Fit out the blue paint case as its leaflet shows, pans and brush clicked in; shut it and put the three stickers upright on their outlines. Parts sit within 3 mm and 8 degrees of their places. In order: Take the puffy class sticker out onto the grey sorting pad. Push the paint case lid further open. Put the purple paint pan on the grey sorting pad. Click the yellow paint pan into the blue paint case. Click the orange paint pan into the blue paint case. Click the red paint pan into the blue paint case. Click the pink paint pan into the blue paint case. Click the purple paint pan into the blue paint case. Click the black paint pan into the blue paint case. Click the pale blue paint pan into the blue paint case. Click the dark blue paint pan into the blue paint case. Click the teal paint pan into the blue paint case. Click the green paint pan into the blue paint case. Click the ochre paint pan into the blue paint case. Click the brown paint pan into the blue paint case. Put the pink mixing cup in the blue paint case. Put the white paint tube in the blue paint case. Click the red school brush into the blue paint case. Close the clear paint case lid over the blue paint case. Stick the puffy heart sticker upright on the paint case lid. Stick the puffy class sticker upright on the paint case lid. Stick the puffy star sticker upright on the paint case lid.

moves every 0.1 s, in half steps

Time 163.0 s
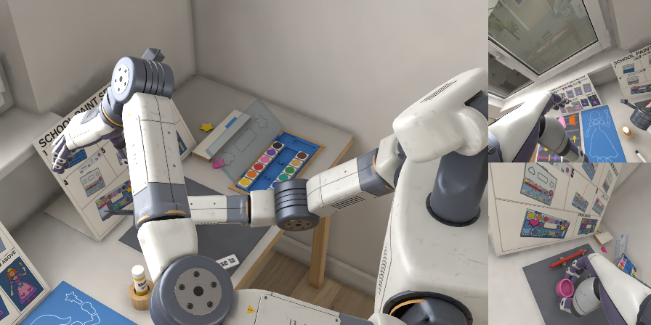C544 R438827523500600500502500600031t515520624i524567626m506567626r490540566l478539560e522777500 L433703456500600500598500480096t515512623i521394624m504394625r487393622l472396602e478689377

Rt501509499i499497499m500498499r500500498l501500499
Rt501515497i499495498m500496498r500500497l501500497
Rt501516497i499494498m500495498r500500497
R500498500t501515497i499491498m500493498r500500497l501500497
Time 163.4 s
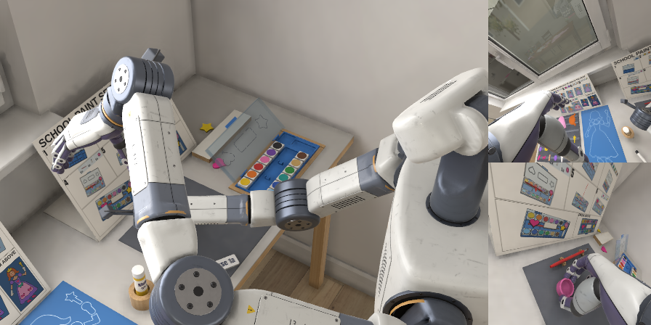C544 R438827523500600500502500600029t515523624i524567625m506567625r490540563l479539557e522777500 L433703456500600500598500480096t515512623i521394624m504394625r487393622l472396602e478689377

R500482500500502500500r500500497
R505466505m500492497r500500497l501501498
R525454519498504500500r500500497l500500498
R549456536498508500500
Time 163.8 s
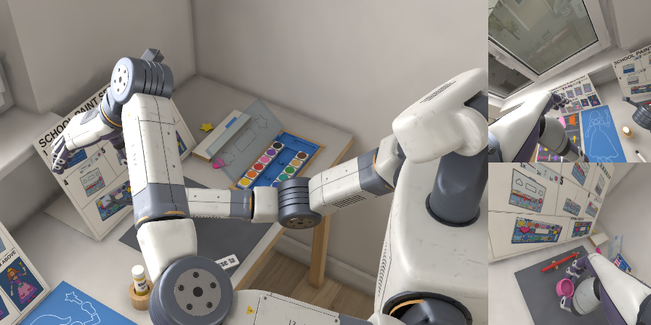C544 R442820526499600500505500600029t515523624i524567626m506566625r490540559l479539554e523778502 L433703455500600500598500480096t515512623i521394624m504394625r487393622l472396602e478689377

R569470553497512503500m500493498r500501497l500500498
R581488562497512503500
R586498567497512503500
R586500567498512502500i499492498r500501499l500501499e574524549
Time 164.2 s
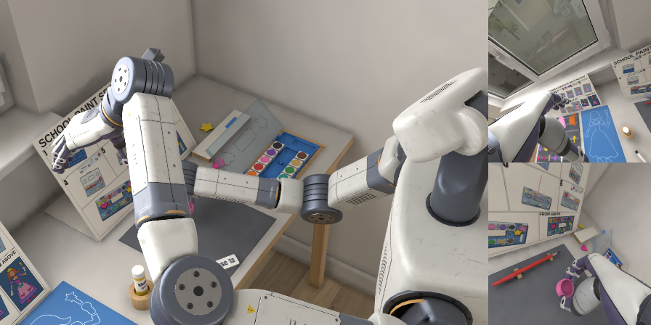C544 R459817539497600498513503599029t515523624i524567626m507567625r490541557l479540552e537785511 L433703456500600500598500480096t515512623i521394624m504394625r487393622l472396602e478689377

R589500569498512502500
R586500567498512502500
R588502567497512503500r499501499l500501499
R586502567497512503500
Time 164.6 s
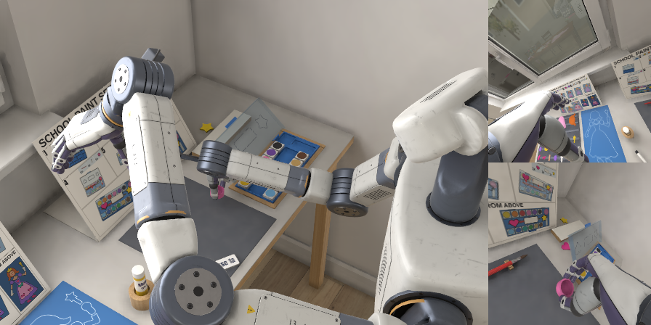C544 R477817553494600496522505597029t515523624i524567626m507567625r490542556l478541551e553788520 L433703456500600500598500480096t515512623i521394624m504394625r487393622l472396602e478689377

R585500572498512502500
R580500577498512502500
R571500581498512502500e557492535
R566500586498514502500e550486534
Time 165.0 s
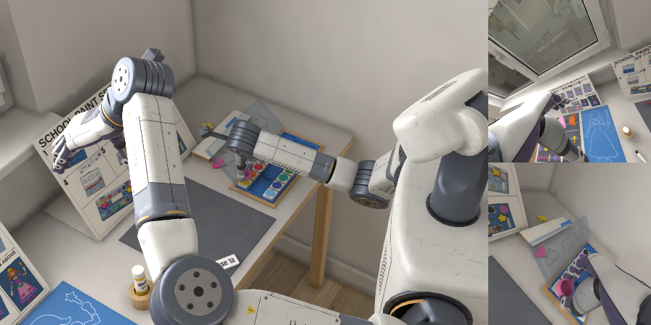C544 R494817570491600496530507595029t515523624i524567626m507567625r490542556l478541551e568788527 L433703456500600500598500480096t515512623i521394624m504394625r487393622l472396602e478689377

R561500591498514502500
R559500594499514504500
R559500594499514504500
R559500594499514504500
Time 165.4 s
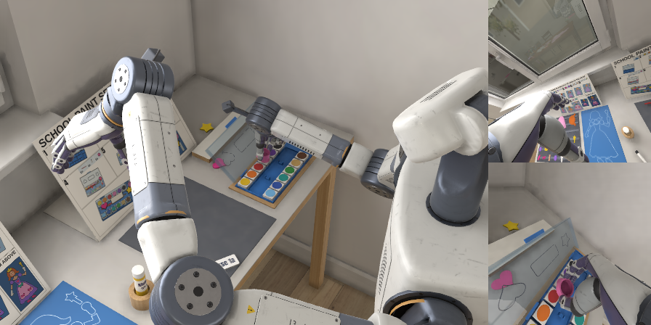C544 R507817590488599495540509591029t515523624i524567626m507567625r490542556l478541551e576785532 L433703456500600500598500480096t515512623i521394624m504394625r487393622l472396602e478689377

R557500594499514504500
R556500590498514502500e520476528
R554504587500512502500e517476529
R548510578501510504500e511480522
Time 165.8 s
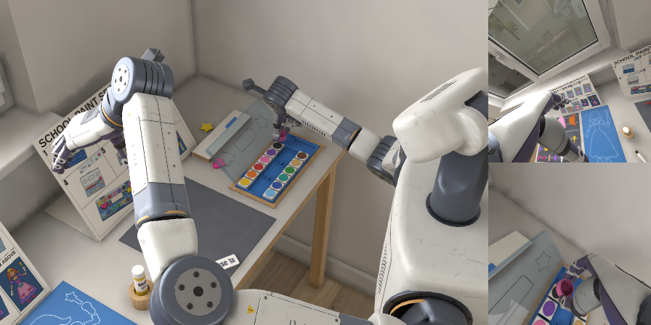C544 R518818608485599495548512587029t515523624i524567626m507567625r490542556l478541551e580780538 L433703456500600500598500480096t515512623i521394624m504394625r487393622l472396602e478689377

R535522556501508504500
R519528531500506502500
R506520511
hold
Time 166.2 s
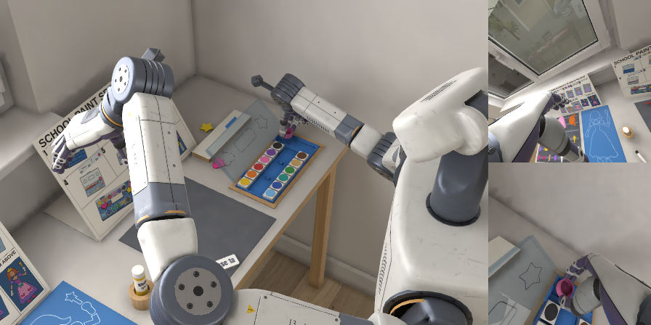C544 R522822615483598495551513585029t515523624i524567626m507567625r490542556l478541551e580779540 L433703456500600500598500480096t515512623i521394624m504394625r487393622l472396602e478688377

hold
hold
R502510500502500498500
R504518501t502516496r500501500
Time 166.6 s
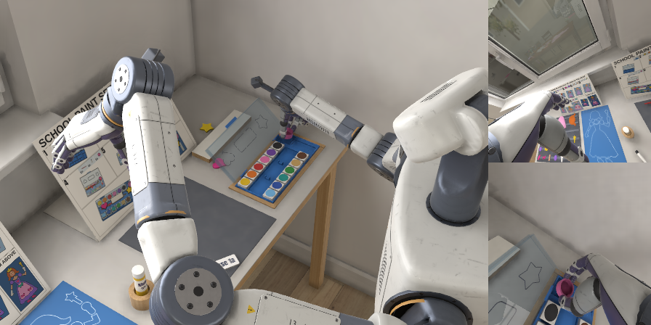C544 R522823615484599496551511585029t515523624i524567626m507567625r490542556l478541551e580779539 L433703456500600500598500480096t515512623i521394624m504394625r487393622l472396602e478688377

R502518500
R502512500
R502508500
R502506502
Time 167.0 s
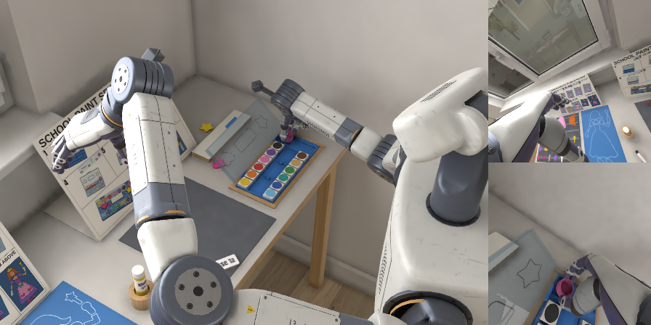C544 R523826615484599496551511585028t515523624i524567626m507567625r490543556l478541551e580780539 L433703456500600500598500480096t515512623i521394624m504394625r487393622l472396602e478688377

R502502502
R504500501
hold
hold
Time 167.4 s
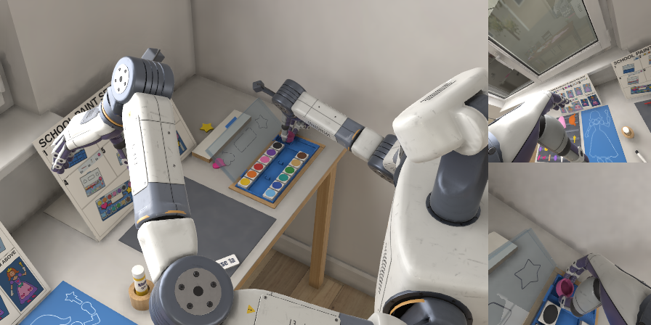C544 R523826615484599496551511585028t515523624i524567626m507567625r490543556l478541551e580780539 L433703456500600500598500480096t515512623i521394624m504394625r487393622l472396602e478688377

hold
Rt501508499i499496499m500496499
Rt500499500i500499500m500499500
Rt500498500i500502500m500502500
Rt500497500i500504500m500504500
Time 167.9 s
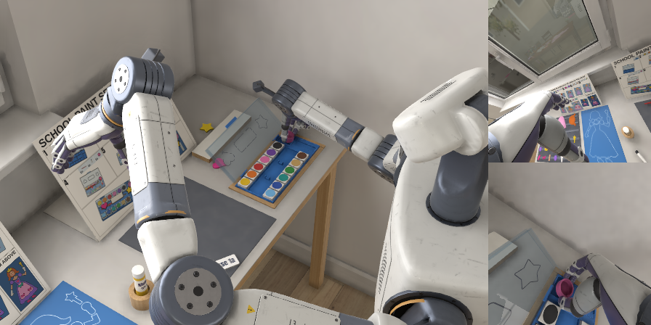C544 R523826615484599496551511585032t515521625i524568626m507567626r490543556l478541551e580780539 L433703456500600500598500480096t515512623i521394624m504394625r487393622l472396602e478688377

Rt500496500i500508500m500508500r500499502l500499501
Rr500500504l501497503
Rt500500499i500503500m500503500r500499504l501498505
Rt500501500r500497504
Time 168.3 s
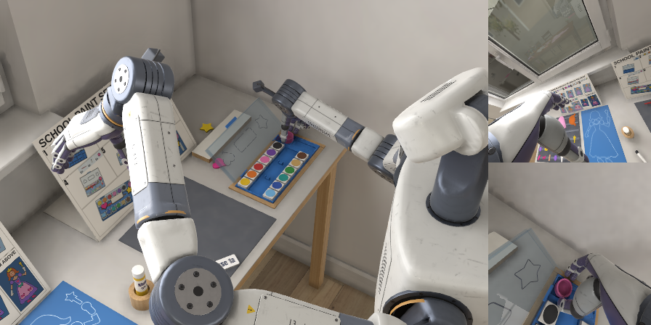C544 R523826615484599496551511585042t515518624i524575626m507575626r490542560l479539554e580780539 L433703456500600500598500480096t515512623i521394624m504394625r487393622l472396602e478688377

Rr500498504
Rt500501500r500499505l500500502
Rr500501503
Rr500500502l500500502
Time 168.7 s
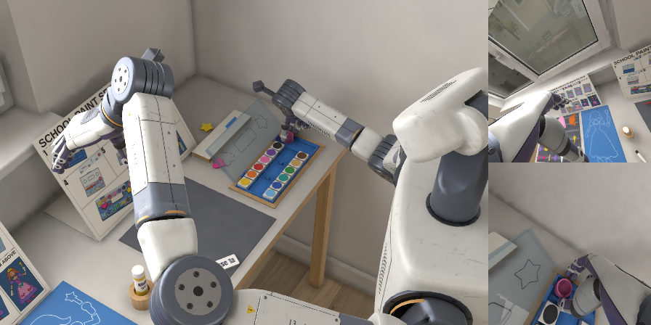C544 R523826615484599496551511585040t515519624i524575626m507575626r490540565l478539557e580780539 L433703456500600500598500480096t515512623i521394624m504394625r487393622l472396602e478688377

Rr500500501
R500490500l501500502
R500472500
R500468500
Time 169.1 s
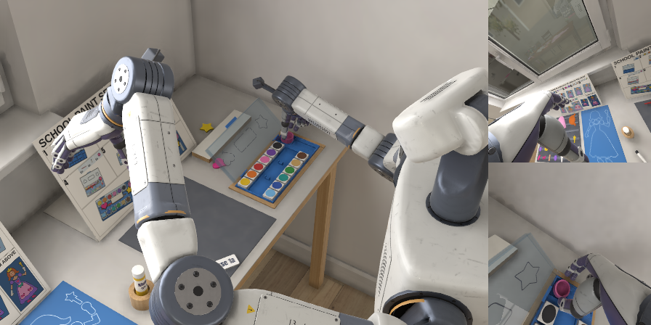C544 R523822615484599497551511585040t515519624i524575626m507575626r490540566l479539559e581780539 L433703456500600500598500480096t515512623i521394624m504394625r487393622l472396602e478688377

R500482500
hold
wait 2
Rt500499500i500501500m499499499
Rt500492501i498509501m499490495
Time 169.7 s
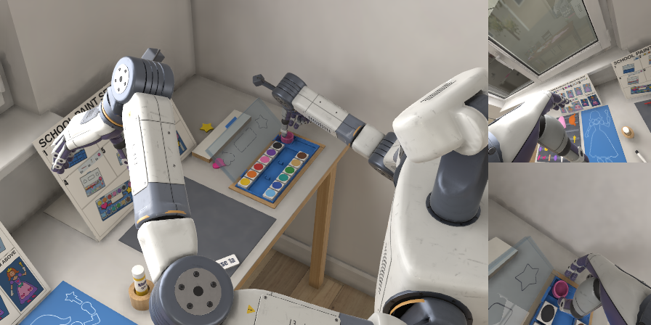C544 R523821615484599496551511585040t515519624i524576626m506573625r490540566l479539559e581779540 L433703456500600500598500480096t515512623i521394624m504394625r487393622l472396602e478688377

Rt500481502i496520501m498478479
Rt500475500i493525499m500472461
Rt500477498i494520497m501482458
Rt500487497i495510497m501494474
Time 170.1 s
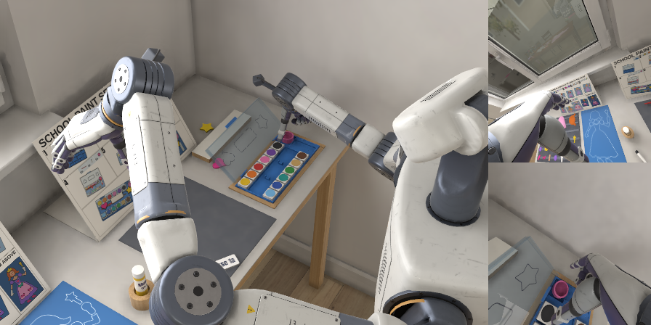C544 R523821615484599496551511585068t515491624i517603625m506544581r490540566l479539559e581779540 L433703456500600500598500480096t515512623i521394624m504394625r487393622l472396602e478688377

Rm500499490
Rm500499496
Ri500501500
Re511490512
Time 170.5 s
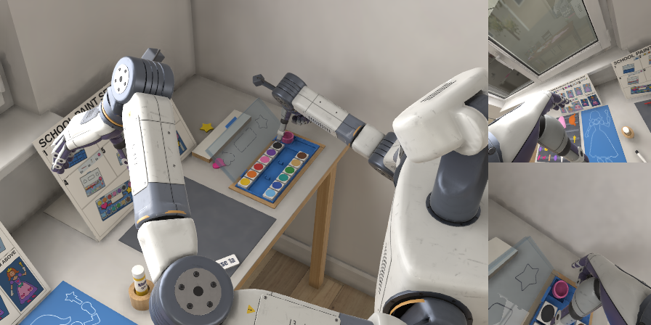C544 R523821615484599496551511585071t515488623i515605624m506543574r490540566l479539559e581779540 L433703456500600500598500480096t515512623i521394624m504394625r487393622l472396602e478688377

Re524472527
Re532458536
Re529452539
R500500500e527448539
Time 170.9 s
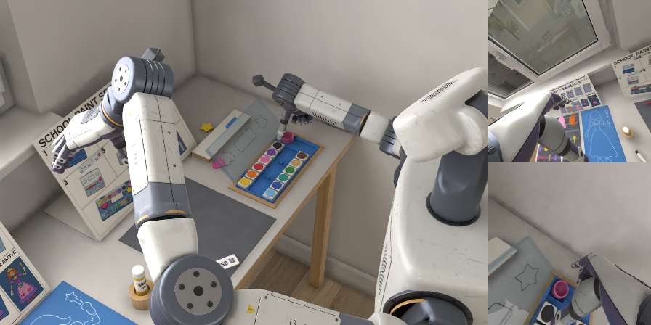C544 R523821615484599497551511585070t515488623i515604624m506543574r490540566l479539559e587771546 L433703456500600500598500480096t515512623i521394624m504394625r487393622l472396602e478688377

Re523446538
Re518444537
Re514442534
Re507442531
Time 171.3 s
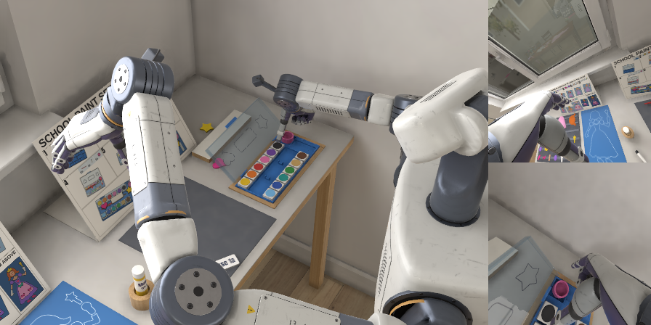C544 R523821615484599497551511585070t515488623i515604624m506543574r490540566l479539559e590760554 L433703456500600500598500480096t515512623i521394624m504394625r487393622l472396602e478689377

Re502442528
Re500444527
Re495446524
Re492450520
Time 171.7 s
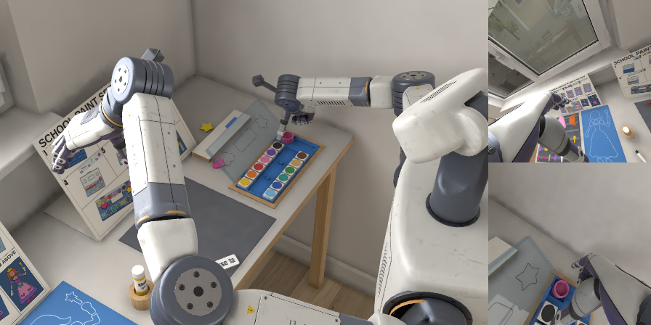C544 R523821615484599497551511585070t515488623i515604624m506543574r490540566l479539559e590748560 L433703456500600500598500480096t515512623i521394624m504394625r487393622l472396602e478689377

Re491454516
Re490462512
Re490464510
Re492470508
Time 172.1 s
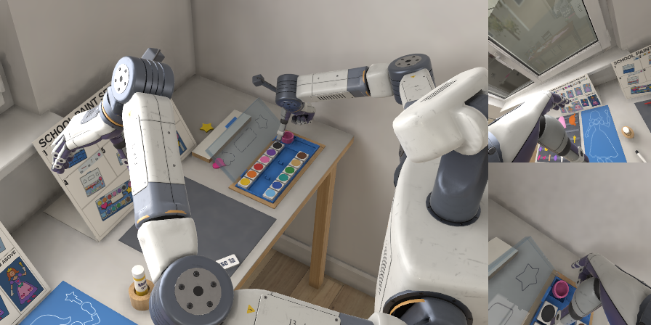C544 R523821615484599497551511585070t515488623i515604624m506543574r490540566l479539559e588739562 L433703456500600500598500480096t515512623i521394624m504394625r487393622l472396602e478688377

Re488472509
Re491476506
Re489478506
hold
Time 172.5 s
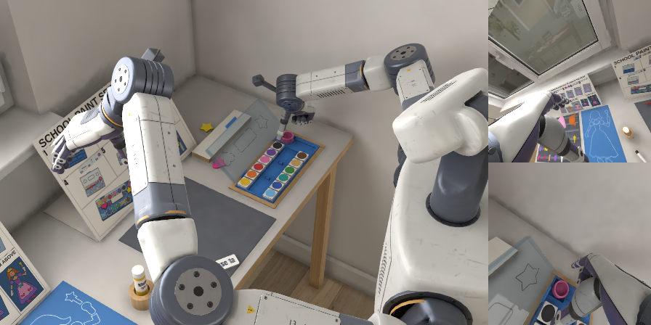C544 R523821615484599496551511585070t515488623i515604624m506543574r490540566l479539559e586734564 L433703456500600500598500480096t515512623i521394624m504394625r487393622l472396602e478689377

Re493484504
hold
Re492484502
hold
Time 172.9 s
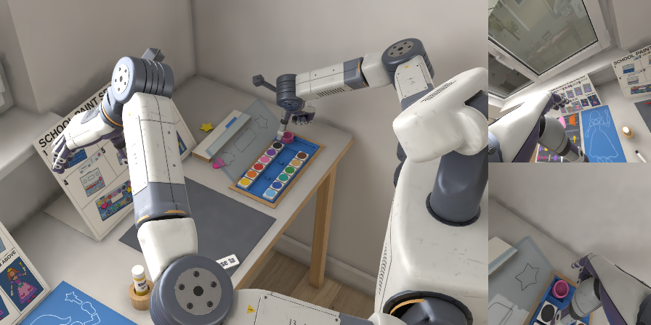C544 R523821615484599496551511585070t515488623i515604624m506543574r490540566l479539559e585731564 L433702456500600500598500480096t515512623i521394624m504394625r487393622l472396602e478688377

Re489484505
hold
R497496497t500510501i500495501e491484504
R492496473500498498500t500516500i500488501
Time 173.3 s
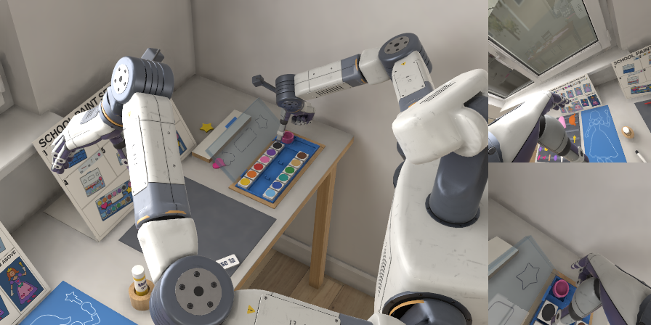C544 R523821614484599496551511585062t515494624i515599626m506543574r490540566l479539559e583728565 L433703456500600500598500480096t515512623i521394624m504394625r487393622l472396602e478689377

R479494449502496498500t500515498i500488500
R469498425501492496500t500511493
R460500409502490498500t501512485i500491487
R456502401500492498500t501510485i501488482
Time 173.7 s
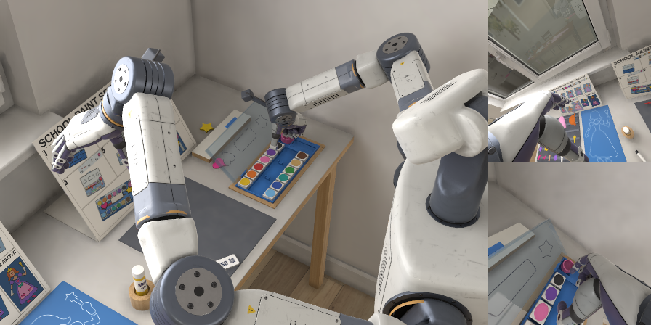C544 R516820597486599497546509588035t516513613i515583618m506543574r490540566l479539559e582728565 L433703456500600500598500480096t515512623i521394624m504394625r487393622l472396602e478689377

R456504399499492496500t501511490i501490485
R455504397499490496500t501510496i501490493
R456504399502490498500t500506499i501490499
R456502399502492498500i500495500
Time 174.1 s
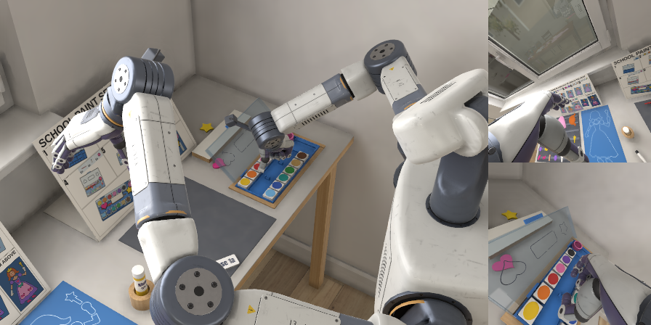C544 R506821576489599497540508591018t517523606i517570608m506543574r490540566l479539559e575732564 L433703456500600500598500480096t515512623i521394624m504394625r487393622l472396602e478689377

R456502399499492496500i501496500
R455502397499490496500i500498500e442524486
R456502401502490498500t500503500e437522483
R456502399502492498500t500501500i500498500
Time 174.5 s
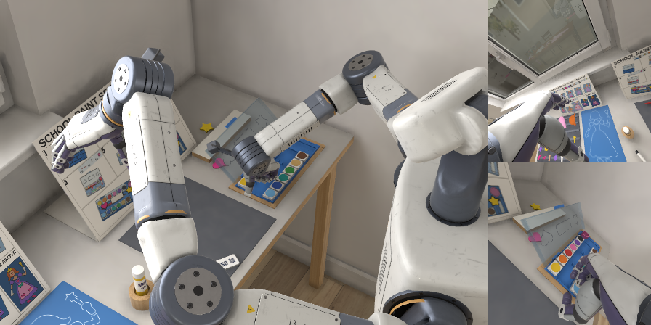C544 R497821554491600497534506594016t516525607i517568608m506543574r490540566l479539559e563737562 L433703456500600500598500480096t515512623i521394624m504394625r487393622l472396602e478688377

R456504399501492496500t501503499i501496499m500500498r500500498l500500499
R456504399501492496500t500500499i500499499m500501500r501500500l500501500
R457504397500490498500t501501500i500501500r500500501l500500501e424524463
R458502401500490498500r500500501l500500501e424518459
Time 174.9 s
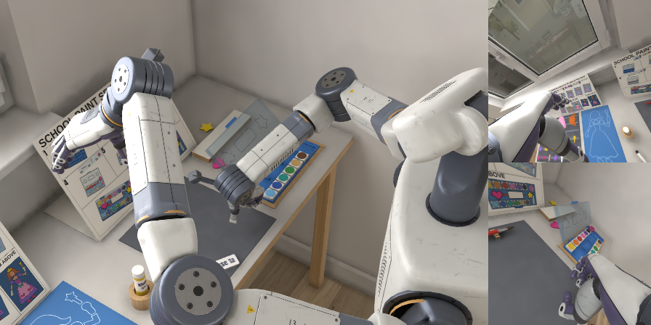C544 R487822532493600497528505596014t517526606i517567607m506544574r490540566l479539560e548744555 L433703456500600500598500480096t515512623i521394624m504394625r487393622l472396602e478689377

R456502399502490498500m500500501e424524451
R456502399502492498500e426528444
R456502399502492498500e427524438
R456502399502492498500e428522432
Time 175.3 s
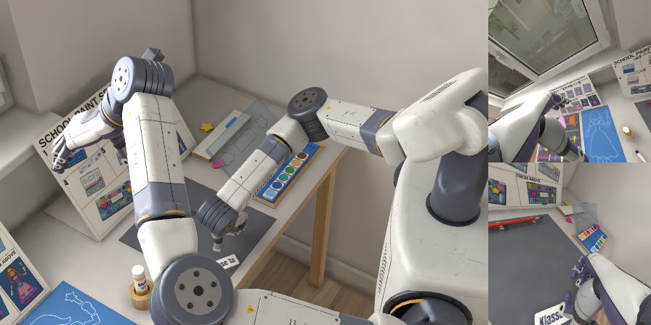C544 R478822511496600498522503597014t518526606i517567607m506544574r490540566l478539560e532749543 L433703456500600500598500480096t515512623i521394624m504394625r487393622l472396602e478688377

R456502401502492498500
R456502399502490498500
R457502399501490496500
R457502399502492498500e442510414
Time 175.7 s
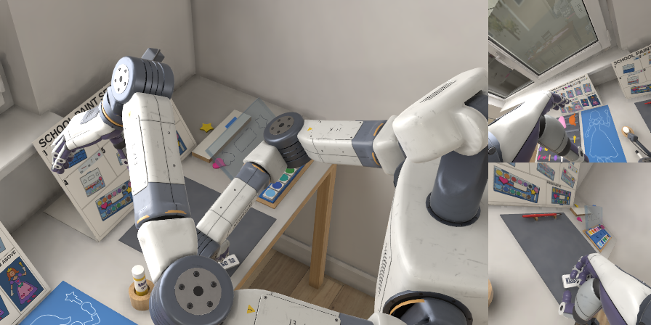C544 R469823489499600499516501599014t518526606i517567607m506544574r490540566l478539560e518754527 L433703456500600500598500480096t515512623i521394624m504394625r487393622l472396602e478688377

R457502399502492498500e445506408
R456504401502492498500e455506407
R460508410500492498500e464506410
R471516435500494500500
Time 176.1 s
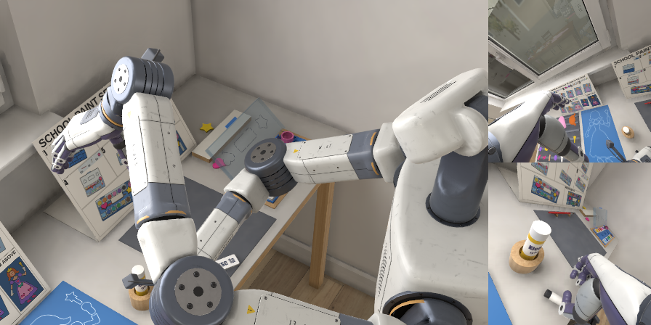C544 R460824470500600500510500599014t518526606i517567607m506544574r490540566l478539560e508755507 L433703456500600500598500480096t515512623i521394624m504394625r487393622l472396602e478689377

R483522459500496500500
R491516479
R497506495500498502500
hold
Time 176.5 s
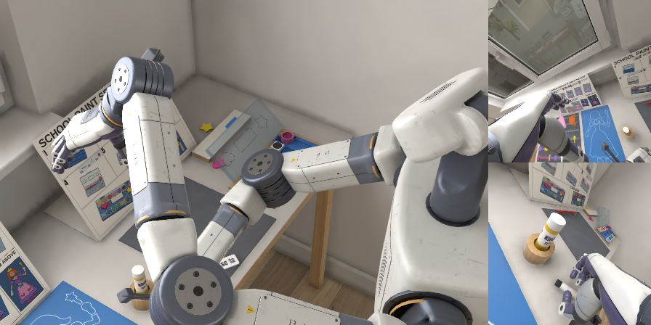C544 R458827466500600500509500600014t518526606i517567607m506544574r490540566l478539560e507756500 L433703456500600500598500480096t515512623i521394624m504394625r487393622l472396602e478689377

hold
R500510502
R498520502
R498522500
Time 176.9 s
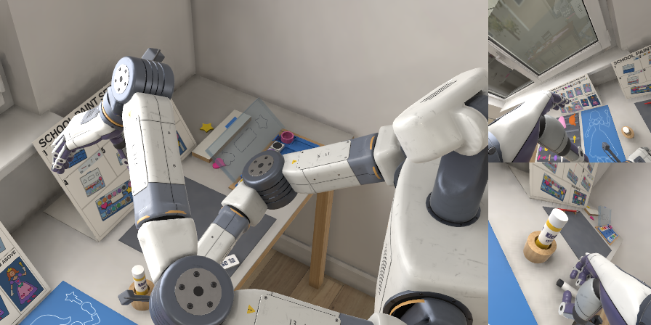C544 R458829466500600500509500600014t518526606i517567607m506544574r490540566l478539560e507757500 L433703456500600500598500480096t515512623i521394624m504394625r487393622l472396602e478689377

R498518500
R500514500
R500508500
R500504500
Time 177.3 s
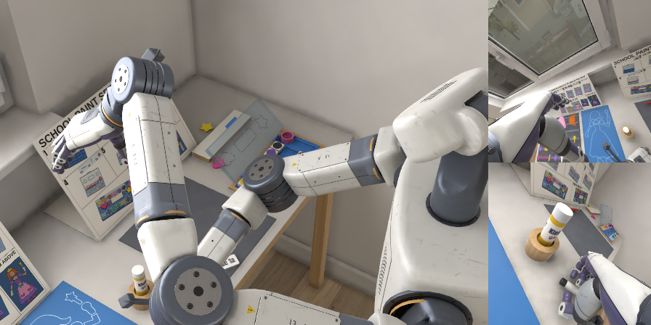C544 R458832466500600500509500600014t518526606i517567607m506544574r490540566l478539560e508759499 L433703456500600500598500480096t515512623i521394624m504394625r487393622l472396602e478689377

hold
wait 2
Rt500505500i500495500
hold
Ri501495500
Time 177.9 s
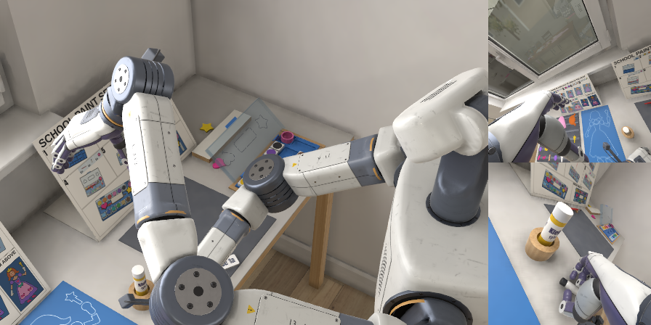C544 R458832466500600500509500600009t518530606i518564608m506544574r490540566l478539560e508759499 L433703456500600500598500480096t515512623i521394624m504394625r487393622l472396602e478689377

Rt500502500i501495500
Ri501495500
Rt500502500i500495500
Rt500503500i500495500
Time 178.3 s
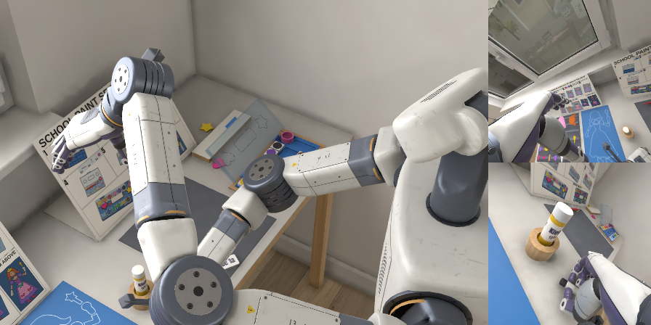C544 R458832466500600500509500600003t518532606i519558608m506544574r490540566l478539560e508759499 L433703456500600500598500480096t515512623i521394624m504394625r487393622l472396602e478689377

Rt500504500i500495500
Rt500501499i500498499
Rt500503497i501496497m500500497r500500497l500500498
Rt500504497i501496496l501500497
